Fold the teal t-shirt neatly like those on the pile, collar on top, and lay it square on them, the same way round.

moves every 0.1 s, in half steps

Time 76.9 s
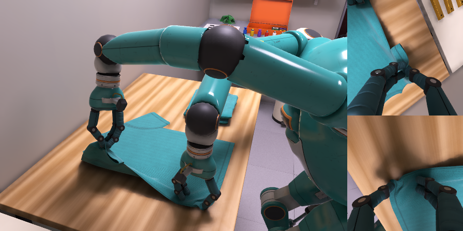C529 R519638383500600500418500557042t500470646i512529647m488529647e549565451 L459610406492596475420479444000t500506647i512495647m488494647e523539379

R497504503t500505500i500494500m500495500
R497504503t500505500m500495500
R497504503t500505500i500495500m500495500
R495504503t500505500i500495500m500495500
R495504503t500505500i500495500m500495500
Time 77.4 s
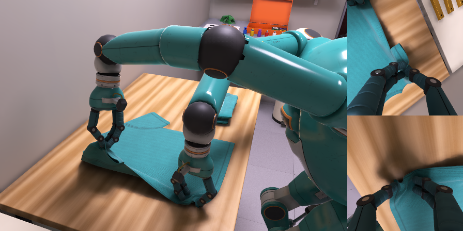C529 R518638384500600500418500557028t500477646i512523647m488522646e548565452 L459610406492596475420479444000t500506647i512495647m488494647e523539379

R497504503t500505500i500495500m500496500
R497504503t500505500i500495500m500496500
R495504503t500505500i500495500m500496500
R495504503t500505500i500495500m500496500
R495504503t500505500i500495500m500496500
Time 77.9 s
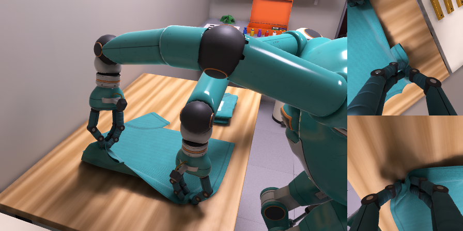C529 R517638385500600500417500556015t500485646i512516646m488516646e548566452 L459610406492596475420479444000t500506647i512495647m488494647e523539379

R495504503t500505500i500495500m500496500
R495504503t500505500i500495500m500496501
R495504505t500505500i500495500m500496501
R495504505t500505500i500495500m500496500
R495504503t500506500i500495500m500495500
